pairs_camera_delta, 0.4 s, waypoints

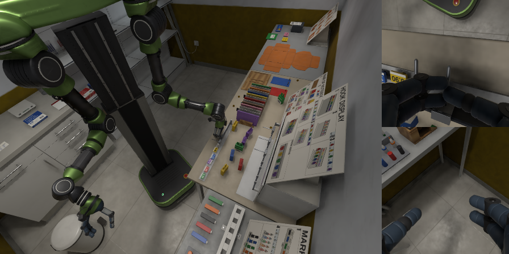R -383 439 743, 28 94 19, -94 31 -11, 64, tips 0 -41 145, 12 40 146, -12 40 146. L 188 64 1169, -2 84 54, 51 -45 73, 0, tips 0 6 126, 12 -6 129, -12 -6 129. Base. Camera 996, -12 -63 -77

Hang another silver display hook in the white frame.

R: position x=+0 y=-1 z=+0 grip=+1 thumb thumb_x=+0 thumb_y=+0 thumb_z=+0 index index_x=+0 index_y=+0 index_z=+0 middle middle_x=+0 middle_y=+0 middle_z=+0 | L: position x=-5 y=-23 z=-28 rotation rx=+0.1 ry=+0.4 rz=+0.4 grip=+1 thumb thumb_x=+0 thumb_y=-1 thumb_z=+0 index index_x=+0 index_y=+2 index_z=-1 middle middle_x=+0 middle_y=+2 middle_z=-1 | base forward=+0 left=+0 turn_left=+0.0
